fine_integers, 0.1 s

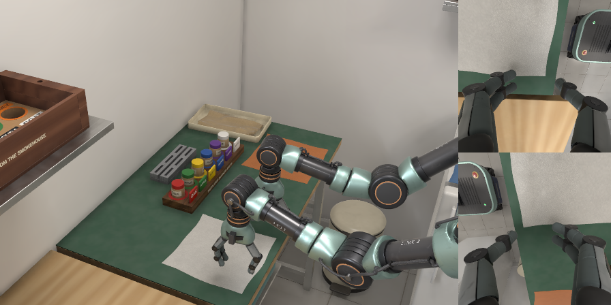R 610 -103 83, 1 -1 -100, 100 -1 1, 56, tips 0 -37 145, 12 36 146, -12 36 147. L 609 106 82, 1 0 -100, -100 0 -1, 63, tips 0 43 146, 12 -37 146, -12 -37 147. Base. Camera 182 1077 1106, 36 -76 -54, -90 -44 2
61028,-10301,8256,22207,22062,34,5634,0,-3725,14526,1152,3599,14622,-1151,3639,14651,60910,10571,8168,-22169,22147,-195,6296,0,4274,14565,1152,-3737,14631,-1151,-3725,14669,0,0,0

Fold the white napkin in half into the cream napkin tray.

60977,-10150,7126,22205,22058,53,5637,0,-3734,14523,1152,3633,14626,-1151,3677,14620,61005,10572,7108,-22167,22146,-205,5559,0,3826,14515,1152,-3094,14582,-1151,-3079,14619,4,-4,0
